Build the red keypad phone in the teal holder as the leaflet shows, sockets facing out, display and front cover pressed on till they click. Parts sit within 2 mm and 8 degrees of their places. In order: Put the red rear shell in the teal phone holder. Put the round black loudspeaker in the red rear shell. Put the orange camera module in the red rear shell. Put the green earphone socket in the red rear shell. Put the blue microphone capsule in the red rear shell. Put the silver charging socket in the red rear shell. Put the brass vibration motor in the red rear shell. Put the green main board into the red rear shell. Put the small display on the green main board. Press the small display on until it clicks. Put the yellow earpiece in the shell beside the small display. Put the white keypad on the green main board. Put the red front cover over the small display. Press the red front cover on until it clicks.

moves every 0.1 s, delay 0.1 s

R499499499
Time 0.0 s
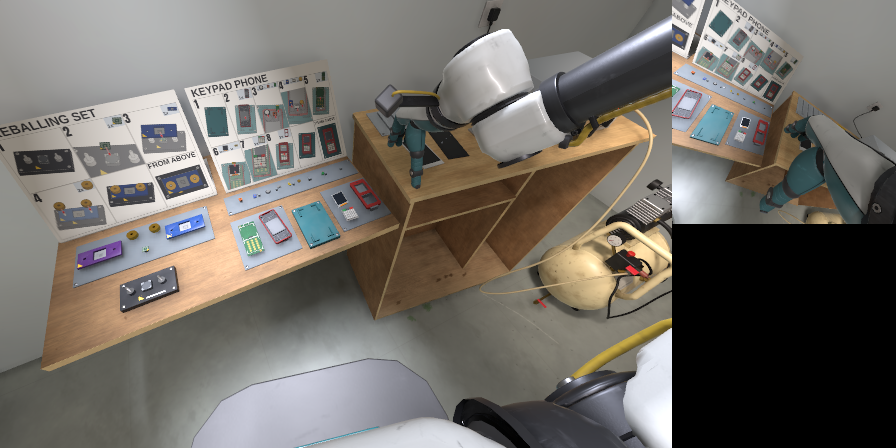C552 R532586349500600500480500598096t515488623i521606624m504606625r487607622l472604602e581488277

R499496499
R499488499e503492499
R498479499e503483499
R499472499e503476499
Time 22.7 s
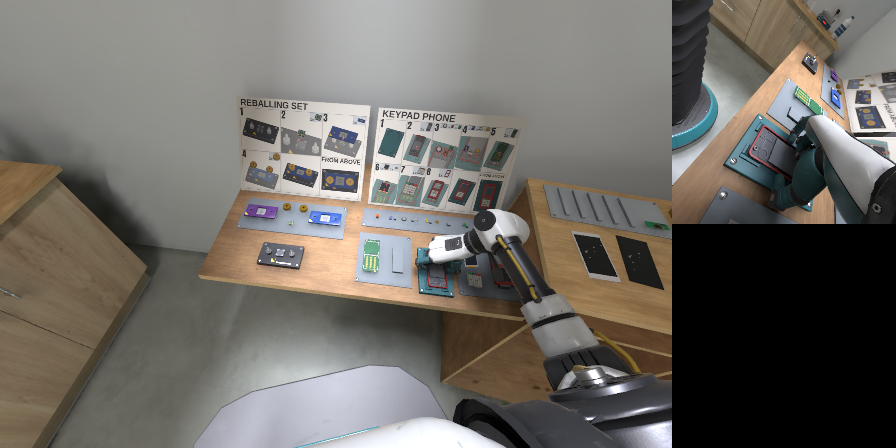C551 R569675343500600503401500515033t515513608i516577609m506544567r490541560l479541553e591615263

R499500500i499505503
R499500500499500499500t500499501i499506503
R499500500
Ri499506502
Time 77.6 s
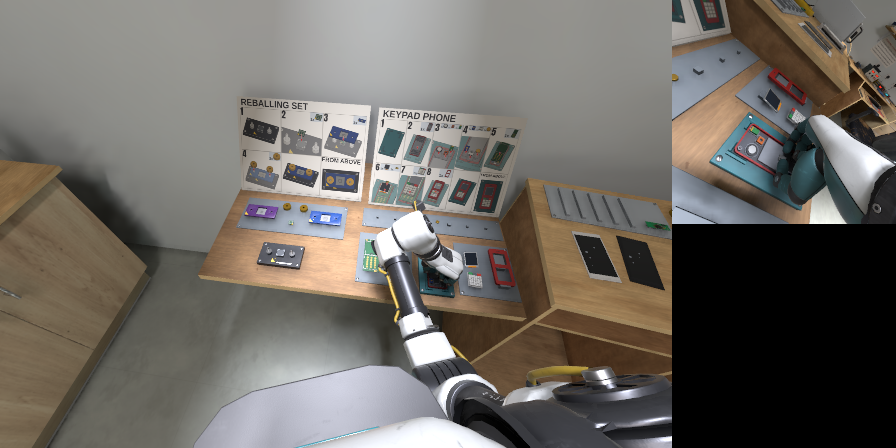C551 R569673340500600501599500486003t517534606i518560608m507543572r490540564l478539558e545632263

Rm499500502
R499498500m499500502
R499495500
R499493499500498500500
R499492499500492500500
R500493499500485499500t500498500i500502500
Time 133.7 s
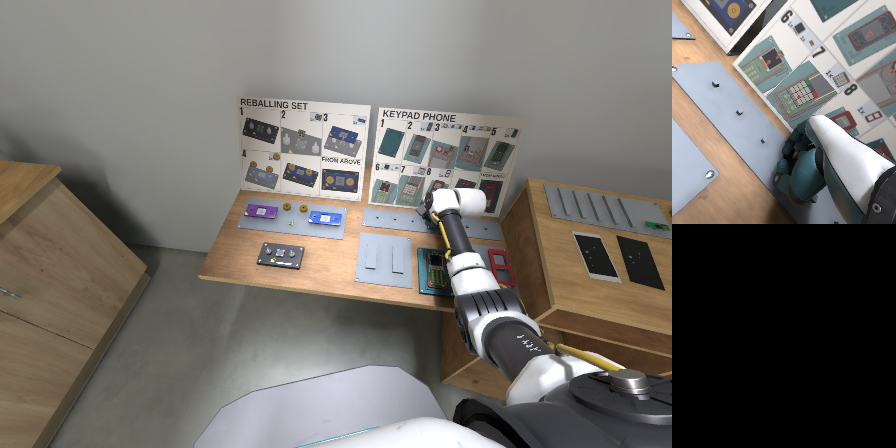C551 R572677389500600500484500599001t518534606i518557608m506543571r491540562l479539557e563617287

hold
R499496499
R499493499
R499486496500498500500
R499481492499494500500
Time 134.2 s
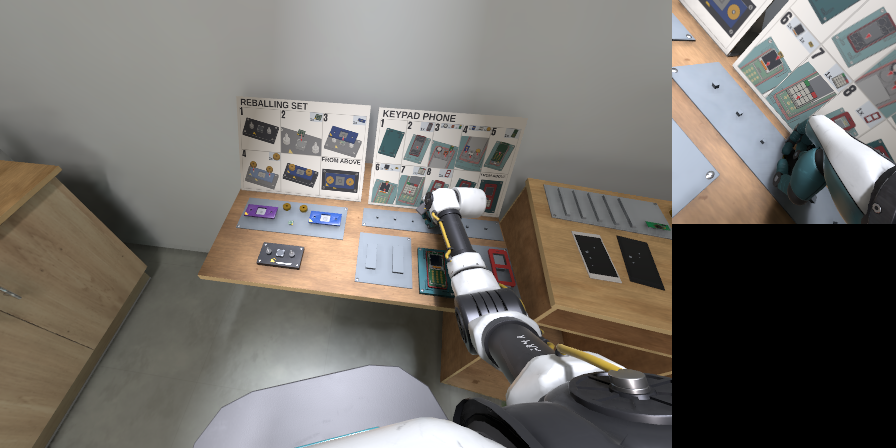C551 R572676389500600500484500599001t518534606i518557608m506543569r490541561l479540555e563617287

R499479483499484501500
R499481474499474502500
R500488466499466503500
R499493462498461503500
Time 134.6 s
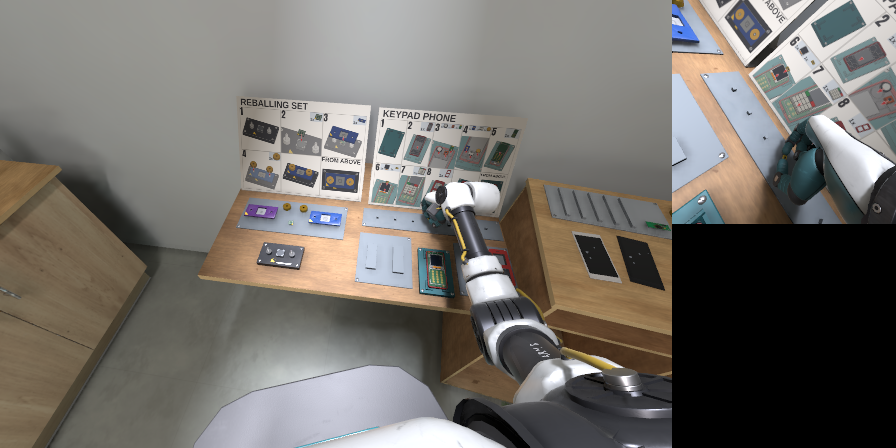C551 R572669383499600499464500593001t518534606i518557608m506543569r490541561l479540555e571617282

R498497460497459503500
R497498460497458503500
R497499460496459503500
R497498464496463502500
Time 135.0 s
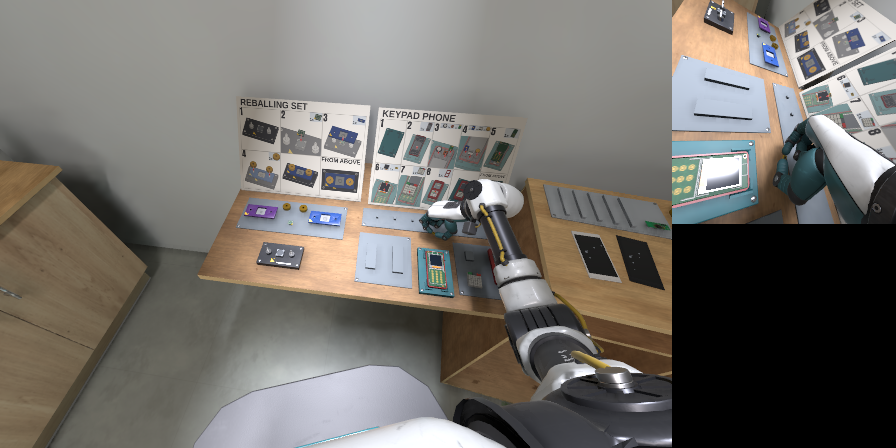C551 R571668368498600495420501560001t518534606i518557608m506543569r490541561l479540555e581614279

R498499472497472502500
R498501481498481501500
R499505490498490501500
R499509496
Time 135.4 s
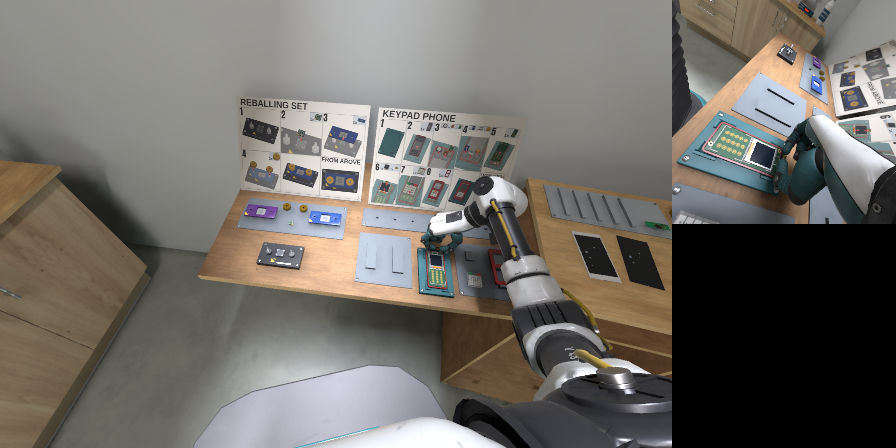C551 R571668356499600491403501523001t518534606i518557608m506543569r490541561l479540555e583613280

R499509499
R499506499
hold
hold
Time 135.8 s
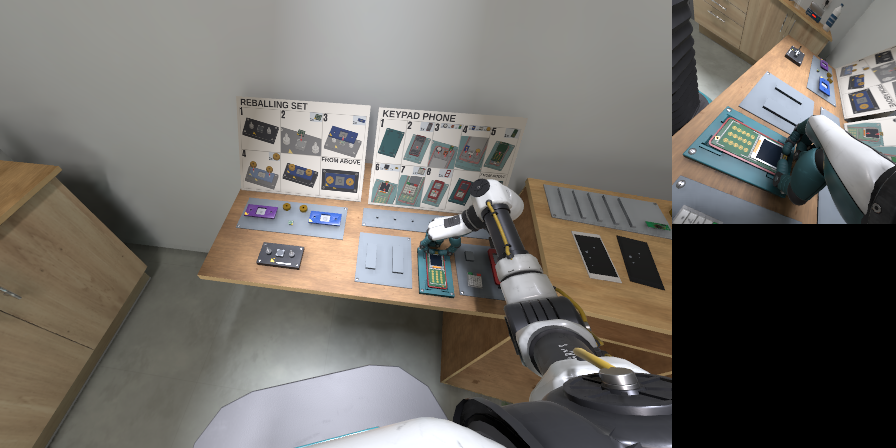C551 R570672355498599489402500520001t518534606i518557608m506543569r490541561l479540555e581613281

hold
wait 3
R499499499
R499499500500499500500
R498499500500498500500
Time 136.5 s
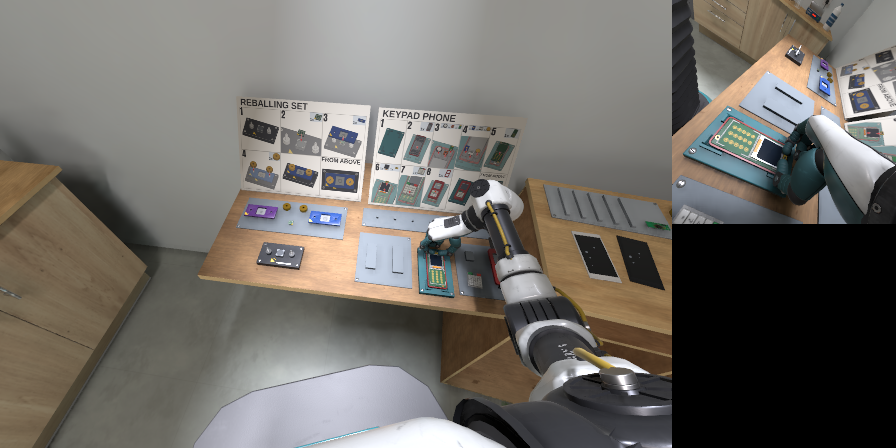C551 R570672355498599489402501520001t518534606i518557608m506543569r490541561l479540555e581613282

hold
R498499499501499500500
R499499499
hold
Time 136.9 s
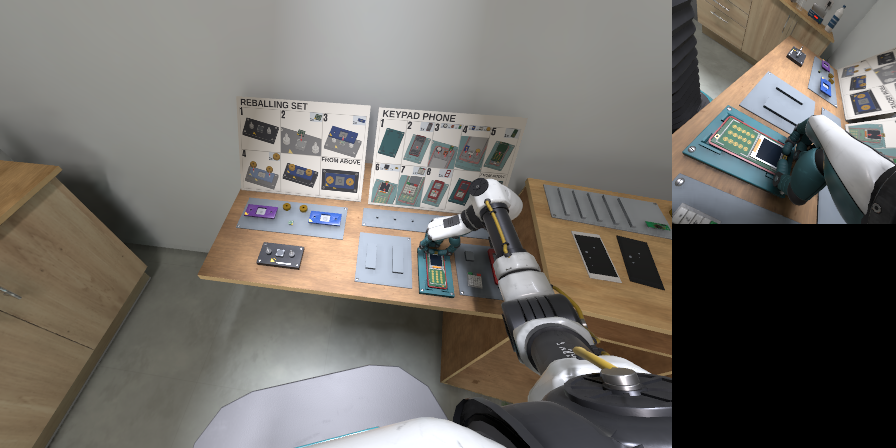C551 R570672355498599490402500518001t518534606i519557608m506543569r490541561l479540555e580613282

hold
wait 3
Rt500501499i500499499
Rt500499500i500499500
Rt500498500i500502500
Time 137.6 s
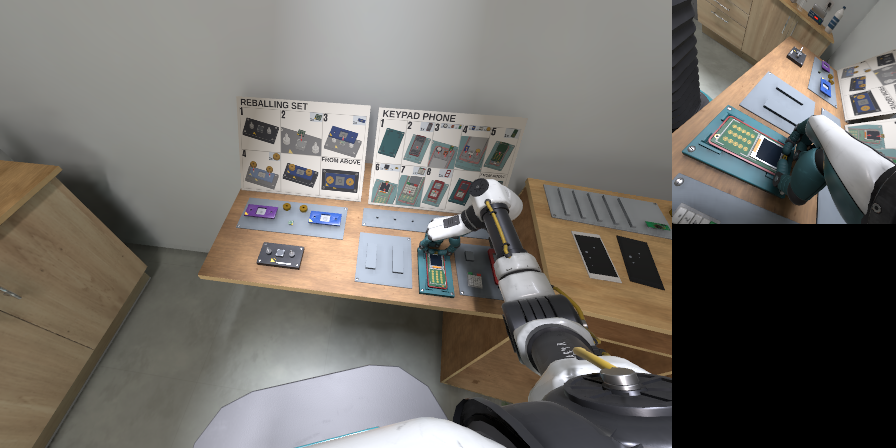C551 R570672355498600490402500518001t518534606i519557608m506543569r490541561l479540555e580613282

Rt500497500i500503500
Rt500499500
hold
Rt500501500
Ri499501501
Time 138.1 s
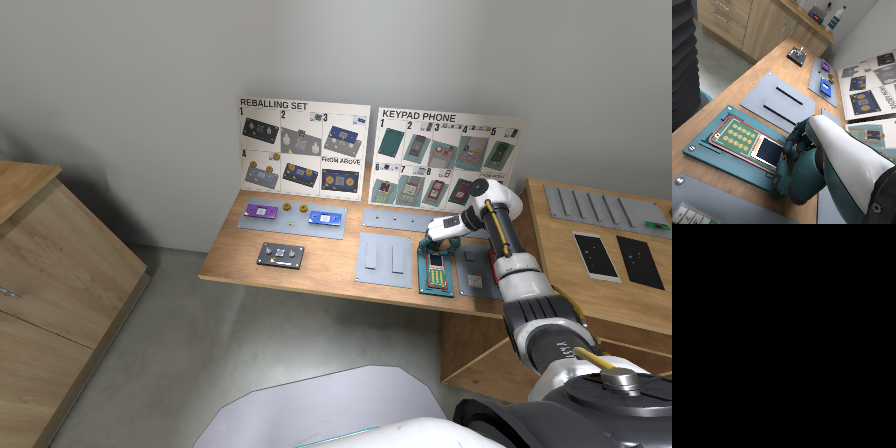C551 R570672355498600490402500518004t518532606i518559607m506543569r490541561l479540555e580613282

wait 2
R499496499
R499493499
R501488497500504499500i500502500m500500501r500500501l500500501
R505486495500509499500t500495500i499507500m500500502r500500502l500500502
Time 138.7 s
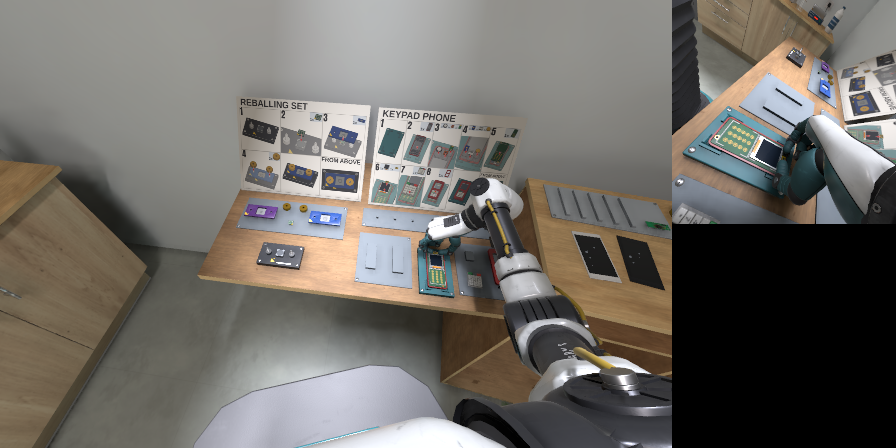C551 R570671355498599490402500518004t518532606i518560608m506543569r490541561l479540555e580613282

R510489490501519500500t499486501i498515499m500500502l500499503
R515494486502528500500t498489500m500500502r500500502
R518497482502536499500t499491500m500500503r500500502l501499502
R519498481503539499500m500500503r500500502
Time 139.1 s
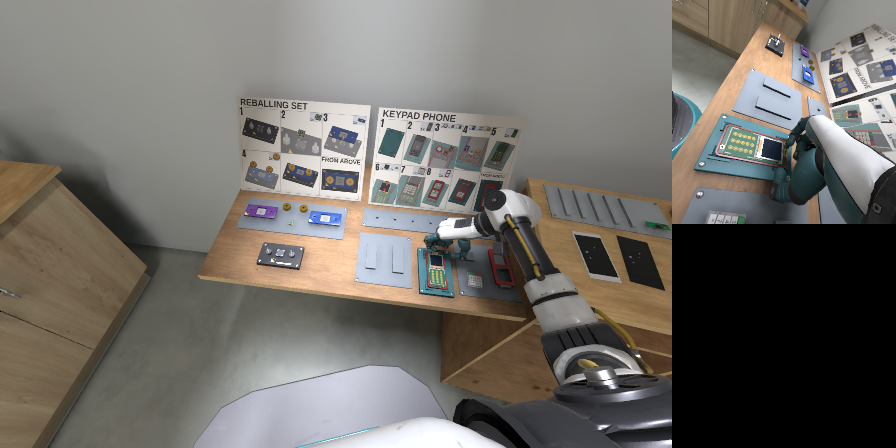C551 R575668351497600492412501547023t516521607i516574607m506543571r490541563l478539558e591612270

R518499482503538499500t500498500r500500502l500500501
R517499483502537499500l500500501
R515499485501535499500
R514499485501534498500
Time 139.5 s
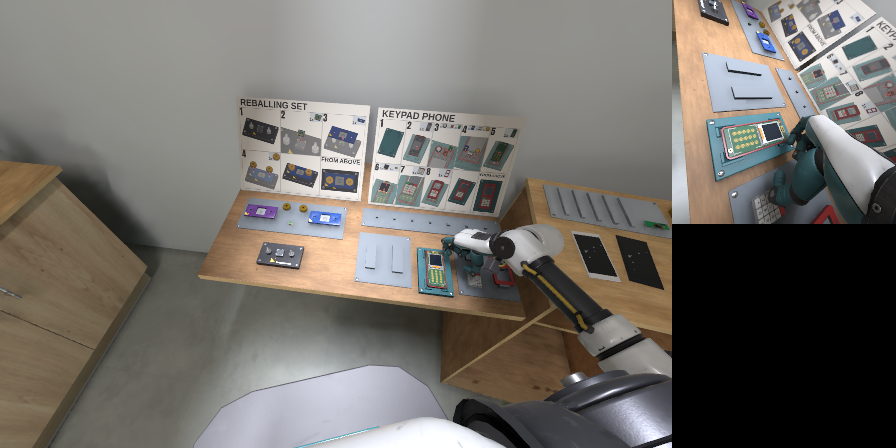C551 R583668345496600497448501585026t516518607i516575607m506543574r490541566l478539559e606604251

R514499486501533498500
R515498485501534498500
R516499485501534498500
R513501488501529498500
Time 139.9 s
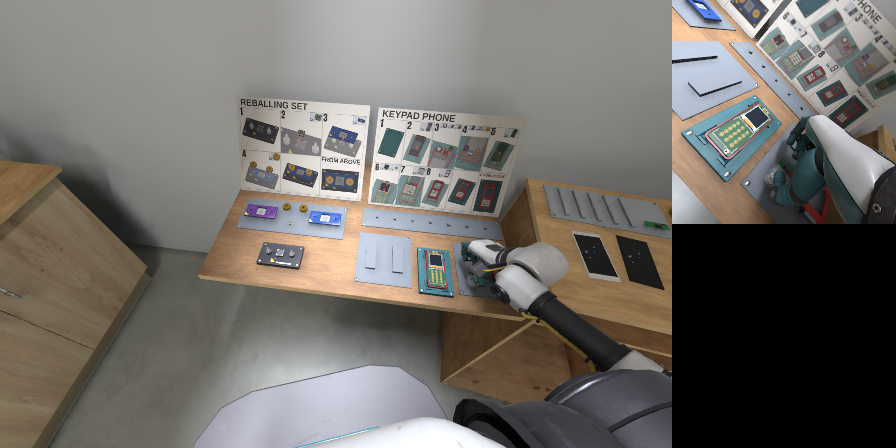C551 R589667339498600500493500600026t516518607i516575607m506543574r490541566l478539560e610600240

R510504491500523498500
R506509495499514499500
R502512498
R500511500
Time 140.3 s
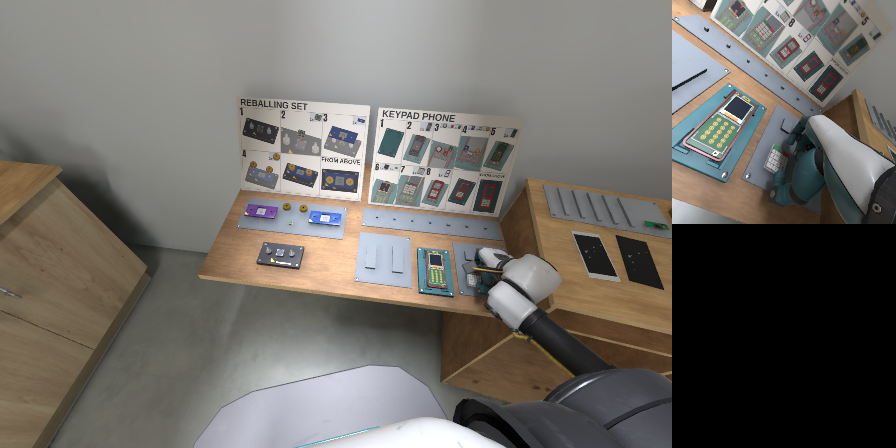C551 R593670336499600500520500598026t516518607i516575607m506543574r490541566l478539560e607604235

R499506501500500499500
R499502501
hold
R499499500
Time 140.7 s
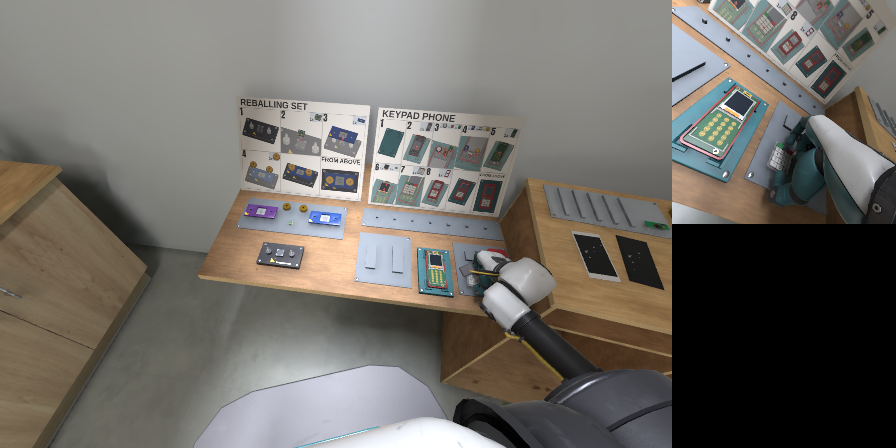C551 R593673336500600500520500598026t516518607i516575607m506543574r490541566l478539560e604608234

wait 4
R498499502
hold
hold
hold
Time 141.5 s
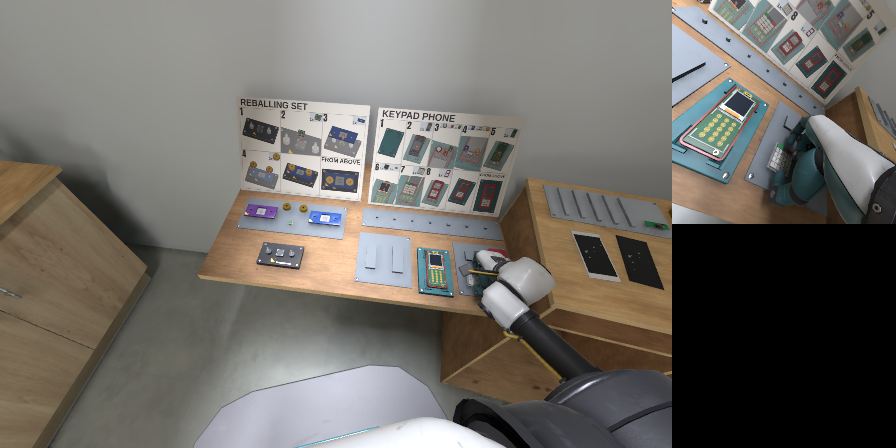C551 R593673336500600500520500598026t516518607i516575607m506543574r490541566l478539560e603608234

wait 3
R499500500
hold
R499501500
R499502501
R499502501
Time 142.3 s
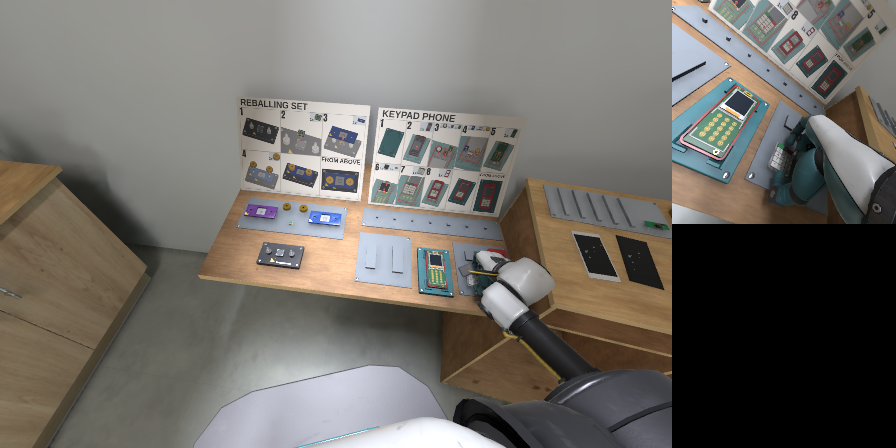C551 R593674336500600500520500598026t516518607i516575607m506543574r490541566l478539560e603609234

R499501501
R499500500
hold
hold
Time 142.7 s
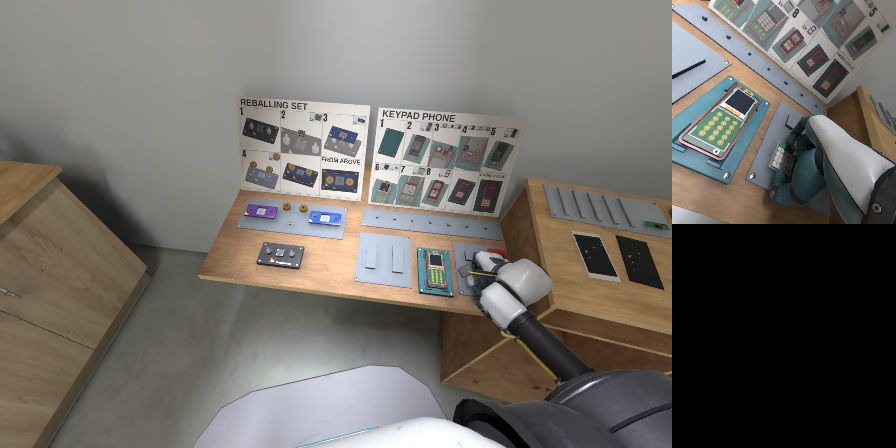C551 R593675336500600500520500598026t516518607i516575607m506543574r490541566l478539560e602610234

Rt501505500i501495501
hold
Rt500504500i500495500
Rt499499499i500499499
Rt500502499i501496498m500500498r500500498l500500498
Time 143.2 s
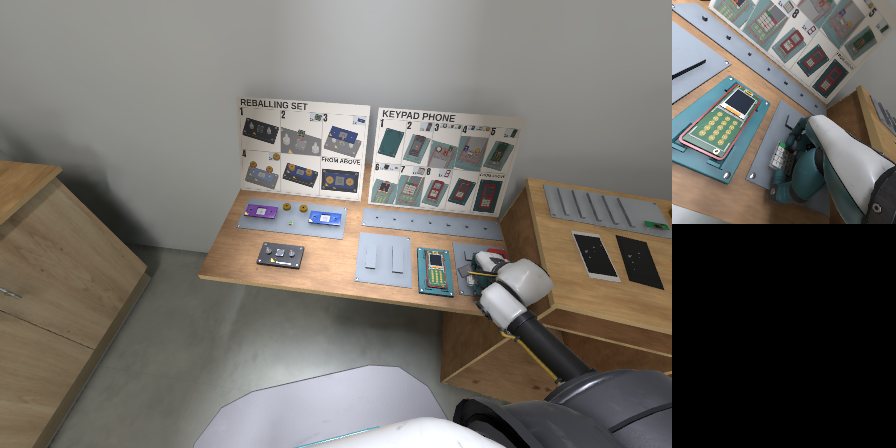C551 R593674336500600500520500598023t517520607i517573608m506543574r490541566l478539560e602610234

Rm500500497r500500497l501500497
Rt500503499m500500497
Rt500504500i500497500m500500497r500500497l501501497
Rm500500497r500500497
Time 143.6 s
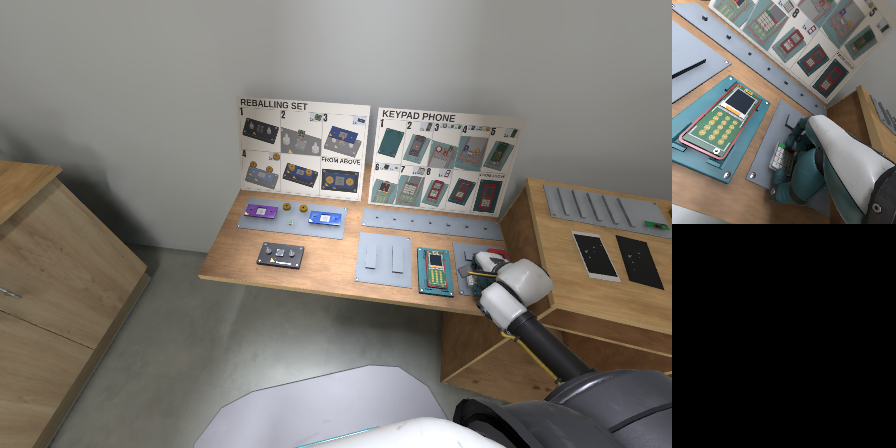C551 R593675336500600500520500598021t516521606i517571607m506543571r490541563l479539557e602610234

Rt500503499i500496499m500500497l500500498
Rm500500497r500501498l500501498
Rr500501498
R499498500
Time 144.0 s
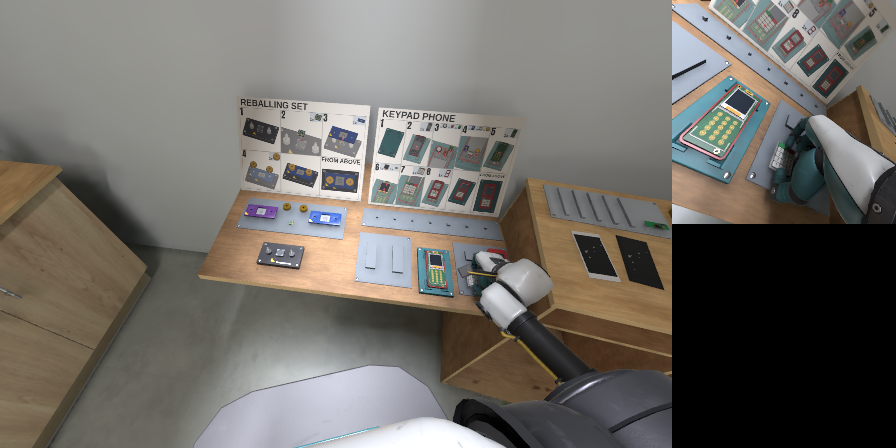C551 R593674336500600500520500598021t516521607i517571607m506543567r490541560l479540554e602610234

R499495500m500501499r500501499l500500499
R496488501
R491483501500500501500
R479481502500500502500
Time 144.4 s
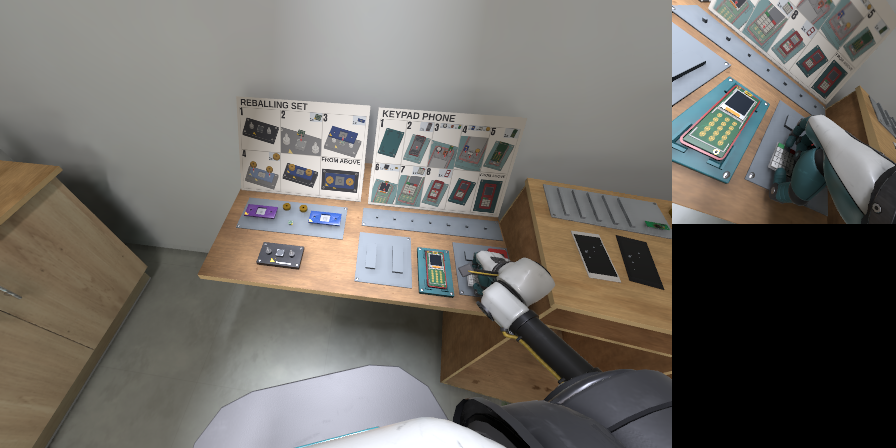C551 R593673336500600500520500598021t517522607i517571607m506544566r490542558l478541553e603608234

R467482502501499503500
R456487503501499504500
R452494503501498504500
R457500503500498504500
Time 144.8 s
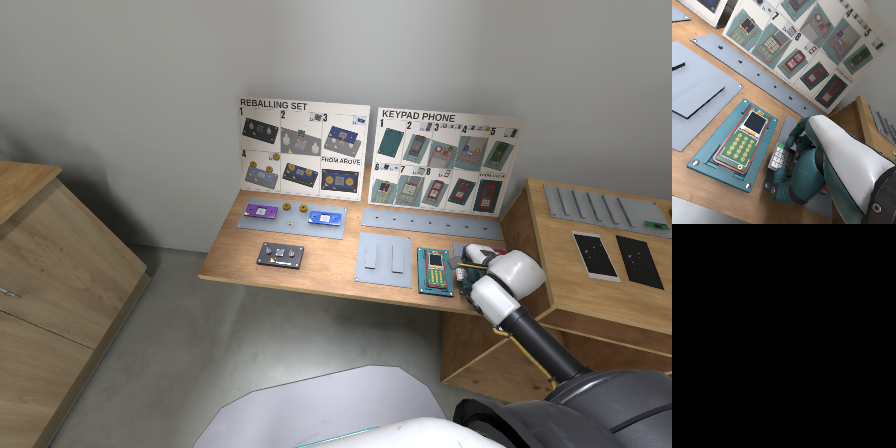C551 R581666337496600501519500598021t517522607i517571607m506544566r490542558l478541553e599613234

R469504502
R484508502500500501500
R494512501
R499510500
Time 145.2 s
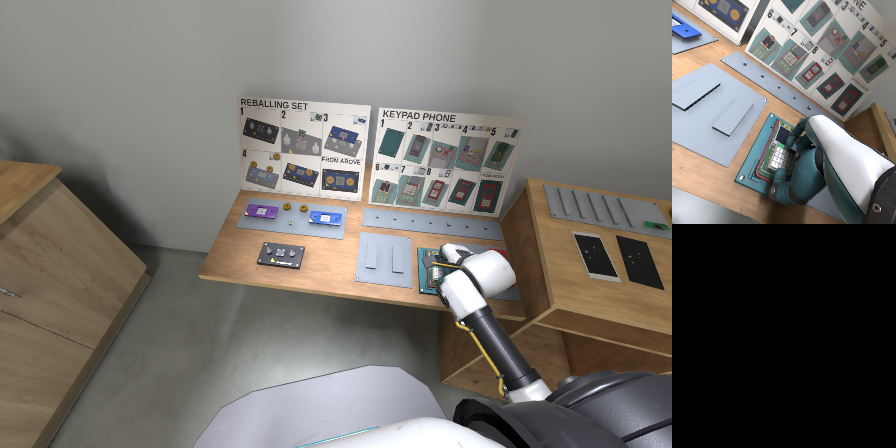C551 R568668338492600501518500598021t517522607i517571607m506544566r490542558l478541553e584624234

R499506500
hold
hold
hold
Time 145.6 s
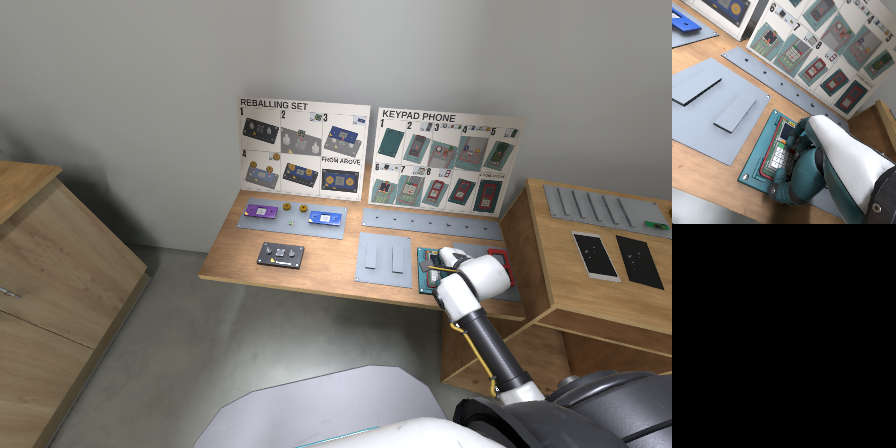C551 R568671338492600501518500598021t517522607i517571607m506544566r490542558l478541553e581625234

hold
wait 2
R499499500501499502500
R499499500501498503500
R500499500501498504500
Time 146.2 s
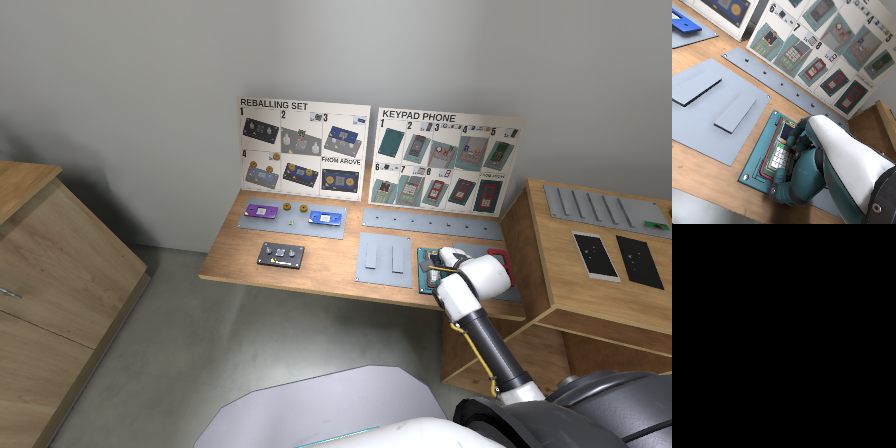C551 R568671338491600502518500598021t517522607i517571607m506544566r490542558l478541553e582625233

R499499500501498504500
R499500500
R499501500
R499501501
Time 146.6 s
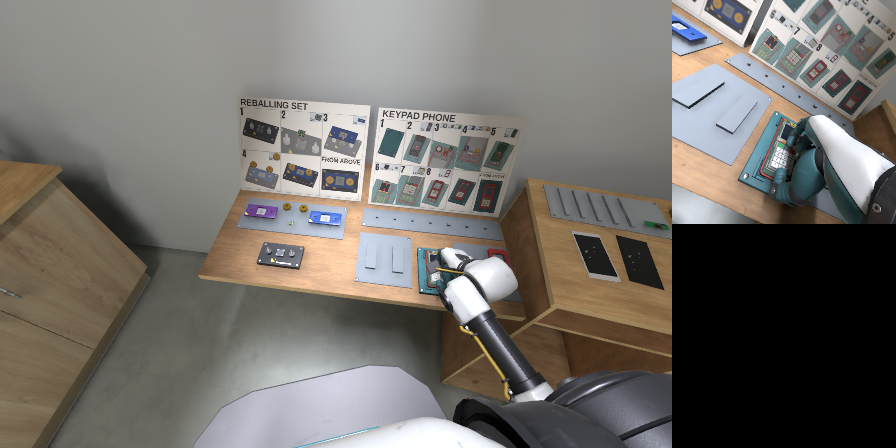C551 R568671338486599503515499599021t517522607i517571607m506544566r490542558l478541553e585623233

hold
hold
R499499500
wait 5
Rt499501499i500498499
Rt499500500i500499500
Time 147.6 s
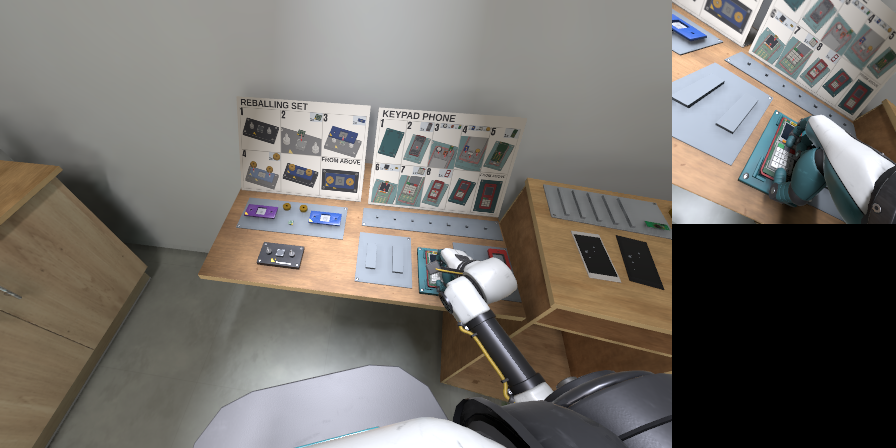C551 R568672338486599503515499599021t517522607i517571607m506544566r490542558l478541553e585623233

Rt500498500i500502500
Rt500497500i500503500
Rm500500501r500500501l500500501
Rt500499500m500499504r500500502l500500503
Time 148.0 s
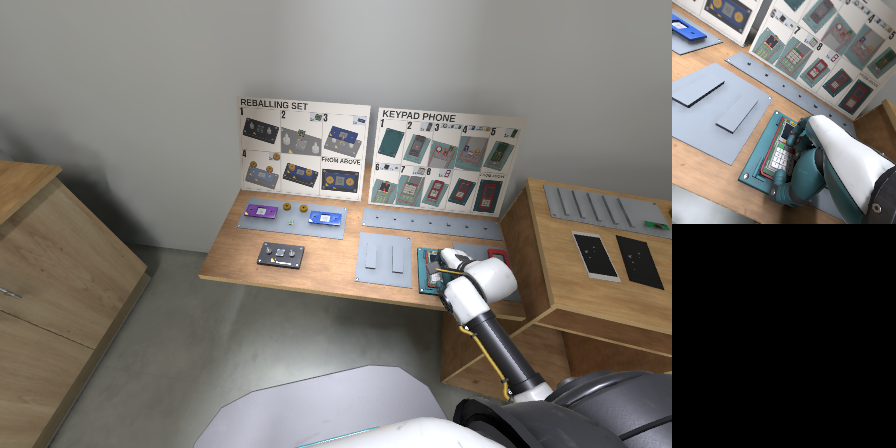C551 R568672338486599503515499599024t516519606i517573608m506544566r490542558l478541553e585623233

Rm500500506
Rm500500506r500500502l500500503
Rm500500504r500500502
Rl500500502
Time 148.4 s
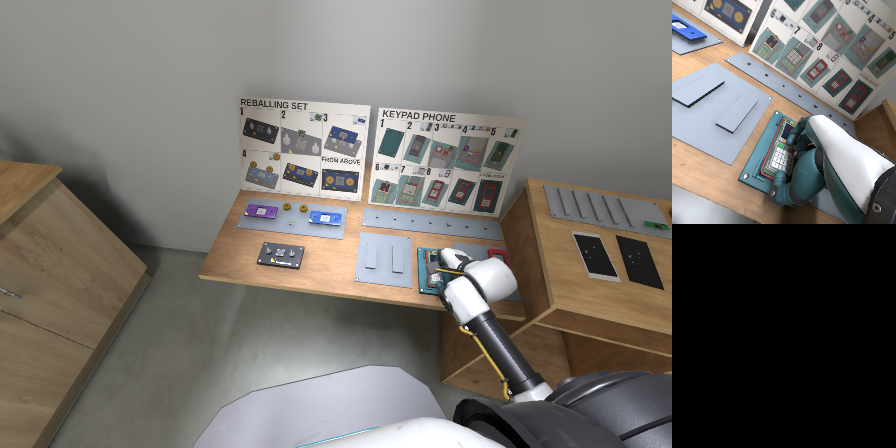C551 R568672338486599503515499599025t516519607i517574608m506544572r490542561l478540556e585623233

Rm500500501r500500502
Rt500505500i500495500m500500501r500498504l501499503
hold
Rt501504500i501495500
Rt500498500i500499500
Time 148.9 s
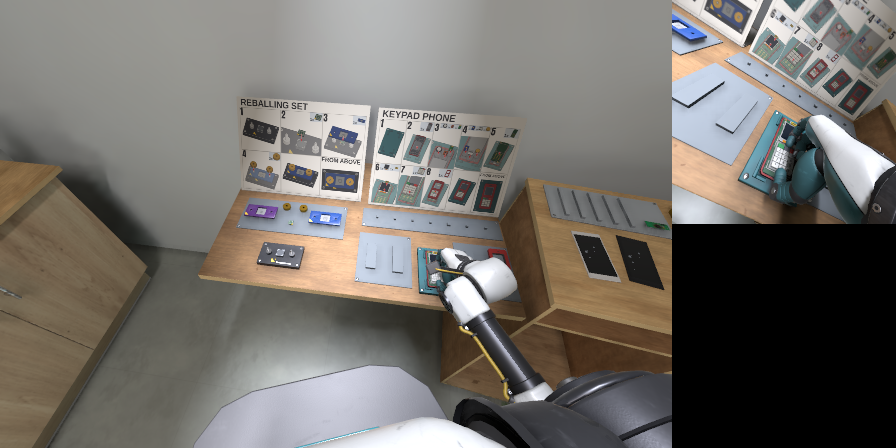C551 R568672338486599503515499599021t516522607i517571608m506544574r490540566l479539560e585623233

Rt500501499i500497499m500500499r500500499l500500499
Rm500500497r500500497l500500497
Rt501504499i501496499
R498499500i501495499m500500497r500500497l501500497
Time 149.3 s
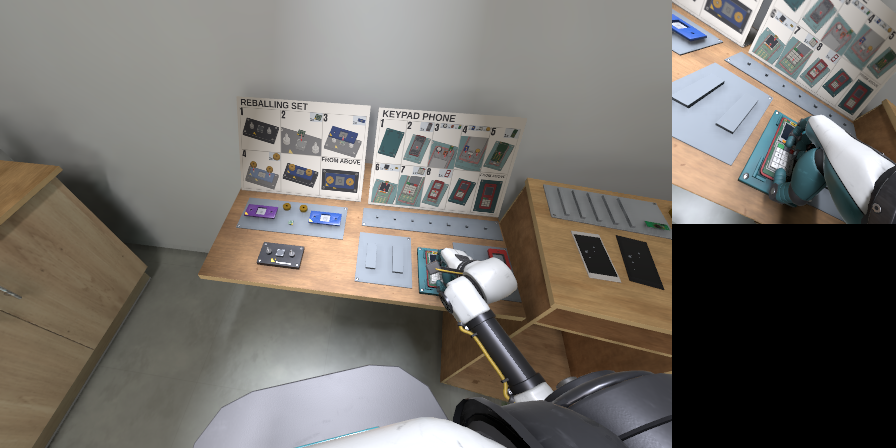C551 R568672338486599503515499599021t517521607i517570608m506544572r490540564l479539558e585623233

Rt500503499m500500497r500500497l501501498
R498499501m500500497l501501498
R498499501m500500497r500501497l500500498
hold
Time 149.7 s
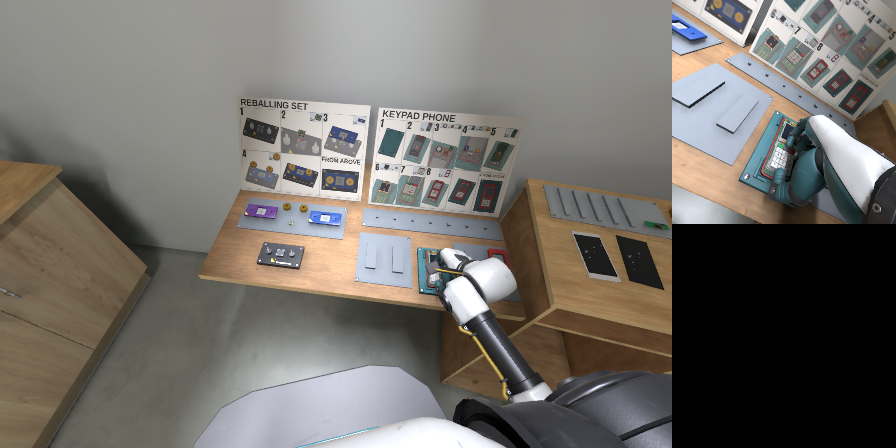C551 R568672338486599503515499599021t517521607i517570608m506544568r490540561l479540555e585623233

R498499500m500500497l500501498
hold
Rr499501499
hold
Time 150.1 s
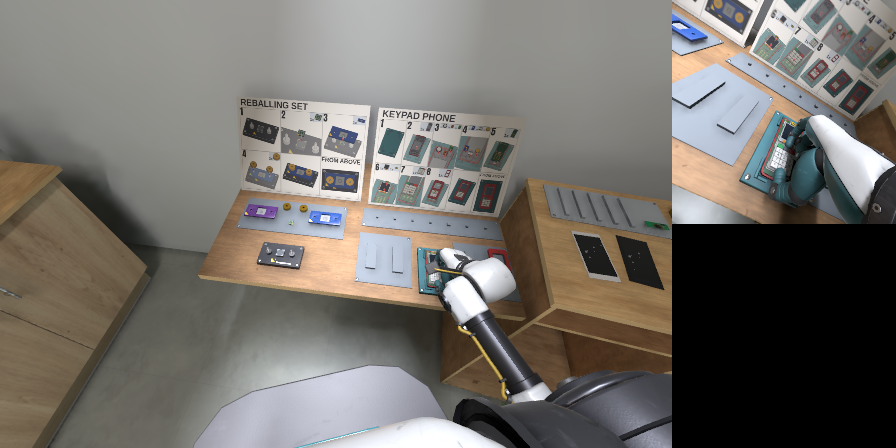C551 R567672338486599503515499599021t517521607i517570608m506544565r490541559l479541553e585623233

hold
hold
hold
hold
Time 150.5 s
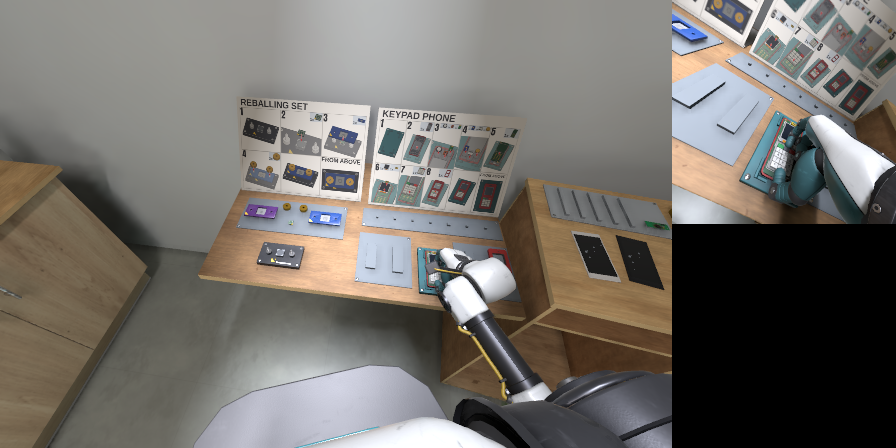C551 R567672338486599503515499599021t517521607i517570608m506544565r490542558l479541553e585623233

hold
hold
hold
hold
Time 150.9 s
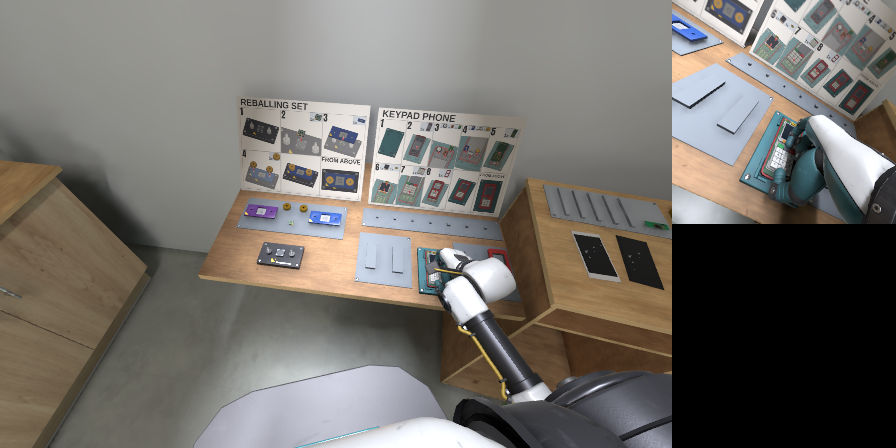C551 R567672338486599503515499599021t517521607i517570608m506544565r490542558l479541553e585623233

hold
hold
Rt499502499i500497499
Rt500500499i500499500
Rt500498500i500502500
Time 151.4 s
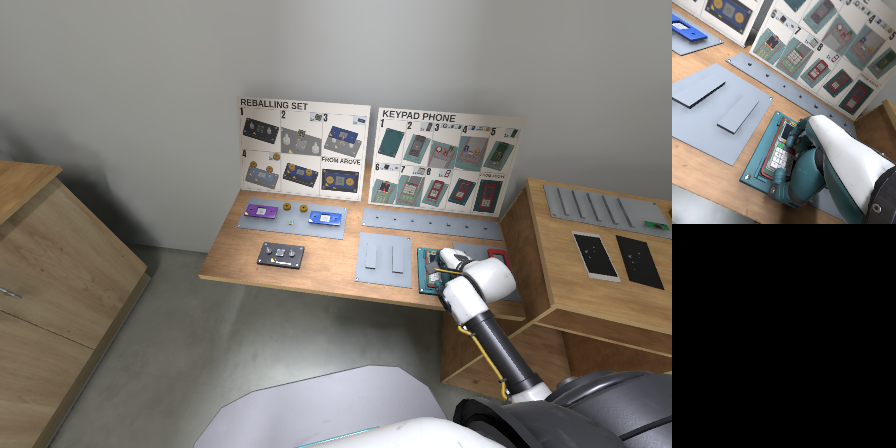C551 R567672338486599503515499599021t517521607i517570608m506544565r490542558l479541553e585623233

Rt499496500i500504500
Rt500497500
Rt500499500i500503500m500500503r500500502l500499502
hold
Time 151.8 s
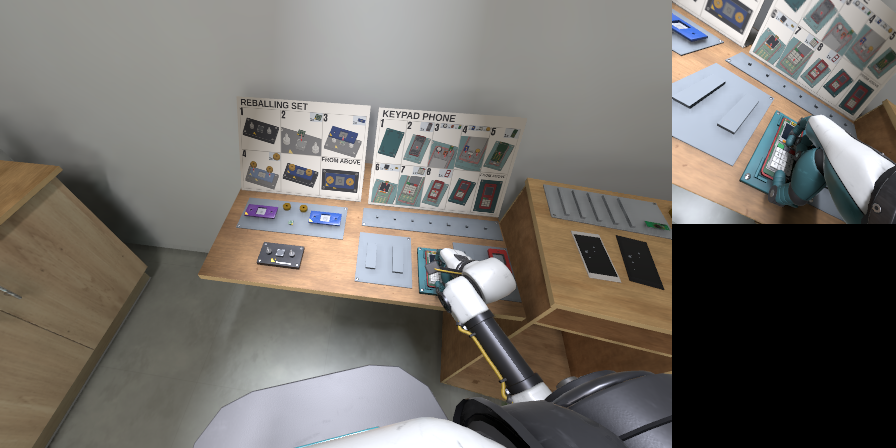C551 R567672338486599503515499599026t517518607i517574608m506544565r490542558l479541553e585623233

hold
R499496500m500500501r500499501
R500493500500501500500
R503490501500504500500m500500502r500500502l500500502
